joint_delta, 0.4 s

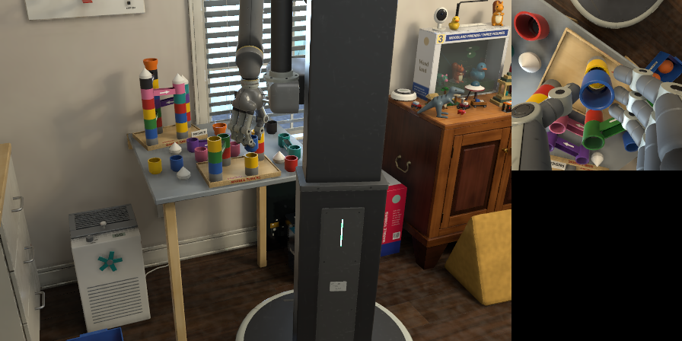R joints -38 43 3 135 -47 4 -52, 319 229 869, 0 0 -100, -75 66 0, 43, tips 0 -34 176, 30 30 178, 0 32 179, -30 30 178. Torso joints 893. Base. Camera -1356 247 1526, 91 -2 -42, -2 -100 -1

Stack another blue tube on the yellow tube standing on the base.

R466533466489510463518485t500502500i500500500m500496499r500499500 B500500500
